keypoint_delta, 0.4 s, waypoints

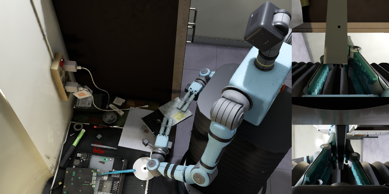R 149 1483 909, -56 0 -83, 0 100 0, 11. L 77 1482 833, 26 3 96, 1 -100 3, 11. Camera 2258, -1 83 55, 100 2 0

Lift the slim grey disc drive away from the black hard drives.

R500499500500513500500491500 L500501500500477500500520500
